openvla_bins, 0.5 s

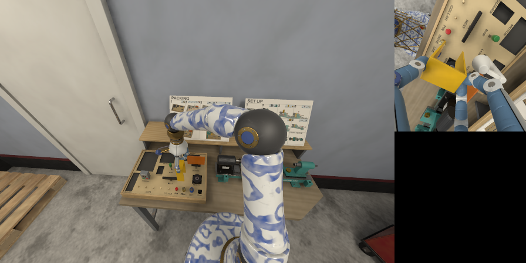R -87 150 679, 1 74 67, 6 -67 74, 34, tips 0 -59 146, 4 6 146, -6 6 144. Base. Head 4 42. Camera 812, 0 -74 -67

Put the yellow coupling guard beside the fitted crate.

37 133 155 127 128 127 65 128 128 128 128 128 128 128 128 128 128 128 128 128 128
